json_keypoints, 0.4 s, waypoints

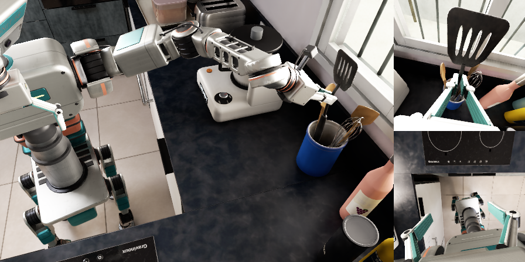R 415 55 349, 0 0 -100, 0 -100 0, 144. L 633 830 336, 16 83 -53, 98 -19 0, 9. Camera 1029 211 910, -59 30 -75, 46 89 -1
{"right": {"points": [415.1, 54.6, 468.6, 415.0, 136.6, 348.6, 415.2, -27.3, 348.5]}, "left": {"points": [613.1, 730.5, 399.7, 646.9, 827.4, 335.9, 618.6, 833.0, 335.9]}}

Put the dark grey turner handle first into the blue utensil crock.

{"right": {"points": [415.1, 54.3, 468.3, 415.1, 136.2, 348.3, 415.1, -27.7, 348.4]}, "left": {"points": [611.4, 726.1, 315.0, 640.3, 823.9, 250.9, 620.6, 827.6, 250.9]}}
